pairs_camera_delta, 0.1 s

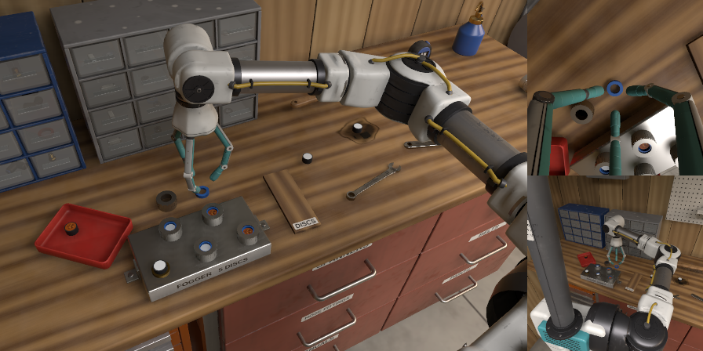R -132 7 925, -4 70 72, 75 49 -44, 39, tips 0 -26 200, 22 13 199, -22 13 199. Camera 725, 4 -69 -72

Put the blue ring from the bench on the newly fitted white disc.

position x=+0 y=+9 z=+15 rotation rx=+0.3 ry=+0.0 rz=+0.1 index index_x=+0 index_y=+0 index_z=+0 middle middle_x=+0 middle_y=+0 middle_z=+0
